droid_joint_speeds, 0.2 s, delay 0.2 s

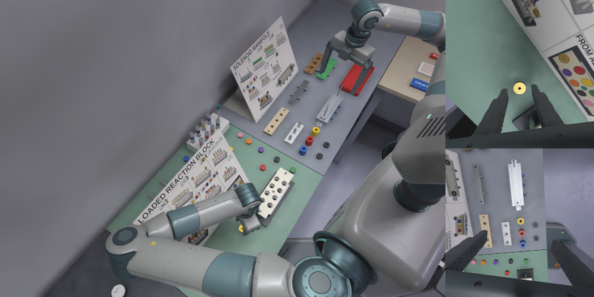R joints 100 81 -80 129 -77 104 -36, 404 -433 323, 0 0 -100, -100 8 0, 128. L joints 76 34 -111 141 -120 82 0, 340 133 51, 0 0 -100, 93 -36 0, 46. Torso joints 809. Base. Camera 153 405 1095, 38 -37 -85, -71 -70 -1

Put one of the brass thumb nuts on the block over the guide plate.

[0.00, 0.00, 0.00, 0.00, 0.00, 0.00, 0.00, 0.00, -0.10, -0.01, -0.07, -0.10, -0.13, -0.05, -0.04, 0.64, 0.000, 0.000, 0.000, 0.00]
